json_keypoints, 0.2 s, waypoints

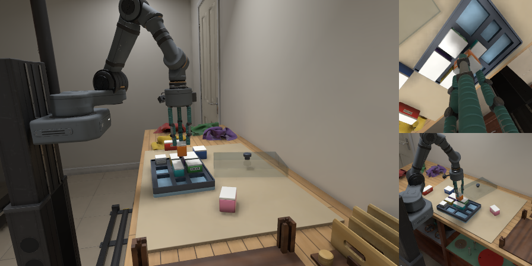R 440 -35 158, 1 -1 -100, -6 -100 1, 42. Base. Camera 356 -935 396, 17 96 -23, 98 -18 -3
{"arm": {"points": [438.7, -34.6, 277.5, 441.8, -4.2, 157.4, 437.8, -66.4, 157.7]}, "base": [0.0, 0.0, 0.000]}

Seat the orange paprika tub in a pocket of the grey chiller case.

{"arm": {"points": [430.5, -85.0, 272.5, 431.2, -58.0, 152.4, 430.0, -113.0, 152.6]}}
